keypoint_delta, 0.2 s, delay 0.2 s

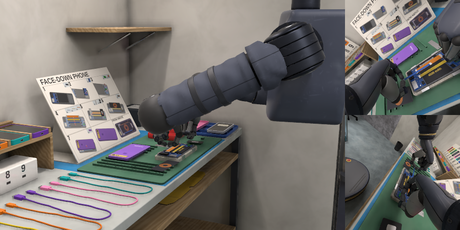R 65 401 1513, -3 100 -7, -40 -7 -91, 0, tips 17 40 105, 19 51 107, 7 44 68, -10 42 60, -22 40 54. L -19 389 1372, -4 100 2, 91 4 -40, 0, tips 18 -37 106, 19 -54 108, 7 -44 65, -10 -41 58, -21 -41 53. Base. Camera 1291, 0 20 98, 100 0 0

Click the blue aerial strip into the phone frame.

R500500500502500504499500496t501502499i501498499m500500500r500500500l501500500 L536518530500499497500500497t501496498i501504498m500500500r500500500l501500500 B500500500
